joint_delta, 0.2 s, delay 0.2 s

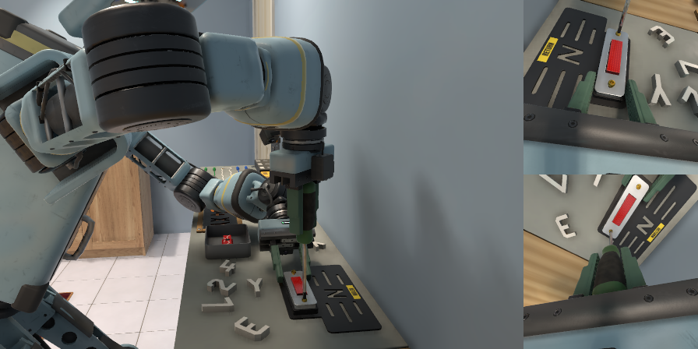R joints -30 117 63 118 -78 84 104, 443 -313 156, 1 1 -100, 79 61 2, 29. L joints 74 0 -60 79 -103 54 -45, 458 -213 20, -10 -86 -50, -99 11 -1, 42. Torso joints 378. Base. Camera 235 -927 381, 22 95 -22, 97 -23 -1

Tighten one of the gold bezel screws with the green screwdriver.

R512506490496506498819471 L501500500501500501500488 B500500500
